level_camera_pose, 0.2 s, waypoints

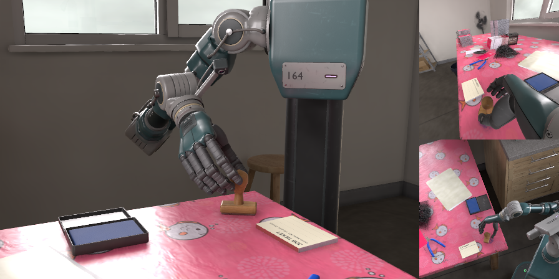R 47 221 778, 64 74 -20, -25 -5 -97, 54, tips 15 13 125, 21 82 126, 4 81 125, -12 80 122, -29 83 110. Camera 289, 0 20 98, 100 0 0
R512555444564574480475495403054t500500500i500500500m500500500r500500500l500500500

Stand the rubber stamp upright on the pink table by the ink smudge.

R510549445565574482479495402060t500497500i500503500m500503500r500505500l501503499
